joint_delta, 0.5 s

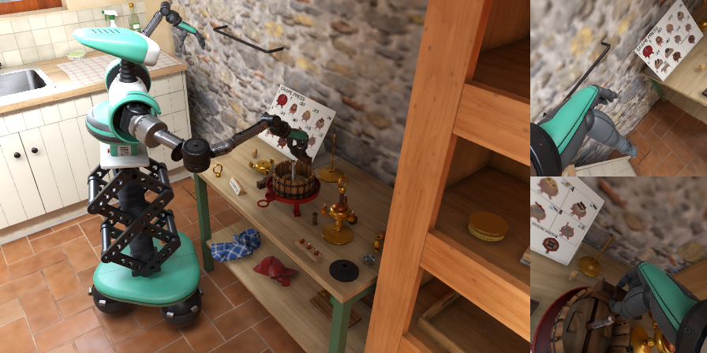R joints 76 56 -65 85 61 -52 23, 664 -302 959, 17 1 -98, 98 14 17, 11, tips 15 29 124, 15 65 125, 7 45 63, -10 43 56, -22 42 51. L joints -1 81 57 109 88 -103 12, 377 461 1193, 0 0 -100, -100 0 0, 96, tips 15 12 123, 21 -106 124, 4 -106 125, -13 -107 122, -28 -104 102. Torso joints 243. Base. Camera 40 -1794 1889, 25 80 -55, 95 -31 -1

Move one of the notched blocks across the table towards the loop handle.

R489501499493502512494489t502518494i503482494m500499501r500500500l501500500 B500500500
